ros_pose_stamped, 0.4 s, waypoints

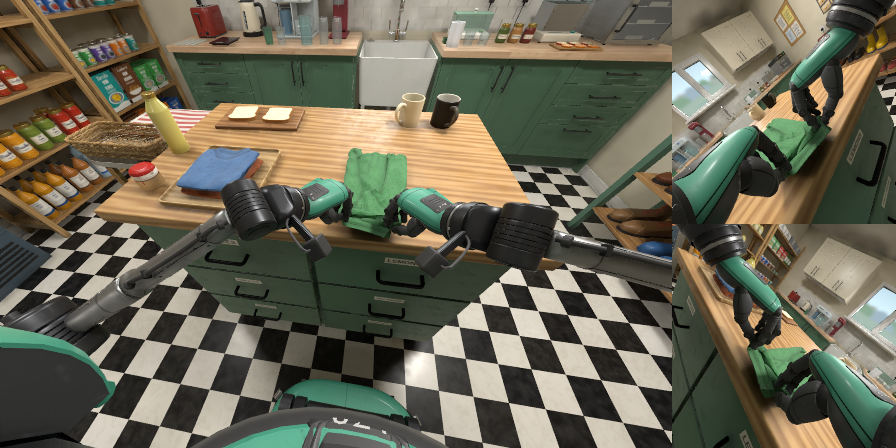R 437 -58 954, 27 21 -94, 76 55 34, 0, tips 17 43 122, 23 58 125, 4 59 124, -13 53 121, -28 55 109. L 442 51 955, 29 -20 -94, -77 53 -35, 0, tips 7 -51 119, 17 -53 125, 3 -65 125, -13 -54 122, -28 -55 109. Base. Head 9 43. Camera 129 12 1307, 64 11 -76, 15 -99 -2
right_pose: {position: {x: 0.4374, y: -0.0582, z: 0.9541}, orientation: {x: 0.449, y: 0.877, z: 0.156, w: 0.074}}
right_gripper: {position: 0.0003}
right_thumb: {thumb_x: 0.0166, thumb_y: 0.0433, thumb_z: 0.1222}
right_index: {index_x: 0.0232, index_y: 0.0578, index_z: 0.1253}
right_middle: {middle_x: 0.0040, middle_y: 0.0593, middle_z: 0.1242}
right_ring: {ring_x: -0.0128, ring_y: 0.0533, ring_z: 0.1214}
right_little: {little_x: -0.0280, little_y: 0.0554, little_z: 0.1091}
left_pose: {position: {x: 0.4420, y: 0.0515, z: 0.9548}, orientation: {x: -0.458, y: 0.870, z: -0.160, w: 0.082}}
left_gripper: {position: 0.0000}
left_thumb: {thumb_x: 0.0068, thumb_y: -0.0508, thumb_z: 0.1194}
left_index: {index_x: 0.0173, index_y: -0.0534, index_z: 0.1251}
left_middle: {middle_x: 0.0032, middle_y: -0.0646, middle_z: 0.1248}
left_ring: {ring_x: -0.0127, ring_y: -0.0537, ring_z: 0.1217}
left_little: {little_x: -0.0276, little_y: -0.0554, little_z: 0.1092}
base: {forward: 0.0000, left: 0.0000, turn_left: 0.000}
head: {pan: 0.150, tilt: 0.750}

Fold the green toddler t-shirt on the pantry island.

right_pose: {position: {x: 0.4488, y: -0.0593, z: 0.9786}, orientation: {x: 0.447, y: 0.880, z: 0.143, w: 0.070}}
right_gripper: {position: 0.0000}
right_thumb: {thumb_x: 0.0193, thumb_y: 0.0691, thumb_z: 0.1083}
right_index: {index_x: 0.0202, index_y: 0.0398, index_z: 0.1173}
right_middle: {middle_x: 0.0044, middle_y: 0.0526, middle_z: 0.1213}
left_pose: {position: {x: 0.4514, y: 0.0509, z: 0.9797}, orientation: {x: -0.459, y: 0.872, z: -0.150, w: 0.076}}
left_thumb: {thumb_x: 0.0180, thumb_y: -0.0708, thumb_z: 0.1091}
left_index: {index_x: 0.0200, index_y: -0.0356, index_z: 0.1171}
left_middle: {middle_x: 0.0041, middle_y: -0.0564, middle_z: 0.1214}
left_ring: {ring_x: -0.0127, ring_y: -0.0541, ring_z: 0.1217}
left_little: {little_x: -0.0275, little_y: -0.0559, little_z: 0.1093}
